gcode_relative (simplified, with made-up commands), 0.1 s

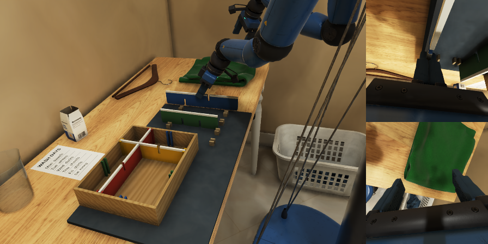R 457 -375 230, 44 -18 -88, 59 -68 44, 94. L 529 -108 78, 49 7 -87, -14 99 0, 5. Base. Camera 31 833 616, 45 -72 -53, -87 -49 -9

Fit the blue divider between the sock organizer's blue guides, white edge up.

T2 G91 G1 X-0.2 Y0.1 Z17.9 A0.0 B0.0 C0.0 S0.0
